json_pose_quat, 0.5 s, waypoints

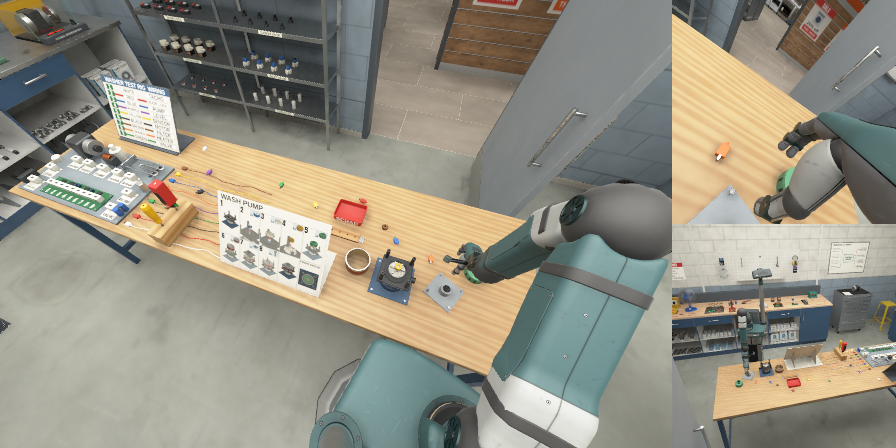R 549 82 119, 1 6 -100, 100 5 1, 64, tips 15 7 124, 24 86 125, 7 86 125. Base. Head 35 56. Camera -2 214 915, 46 32 -83, 57 -82 0
{"arm": {"position": [0.549, 0.082, 0.119], "rotation": [0.020, -0.690, -0.723, -0.025], "gripper": 0.064, "thumb": [0.015, 0.007, 0.124], "index": [0.024, 0.086, 0.125], "middle": [0.007, 0.086, 0.125]}, "base": [0.000, 0.000, 0.000], "head": [0.612, 0.977]}

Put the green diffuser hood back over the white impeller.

{"arm": {"position": [0.619, -0.004, 0.078], "rotation": [-0.001, -0.718, -0.696, 0.002], "middle": [0.007, 0.087, 0.125]}, "head": [0.611, 0.976]}
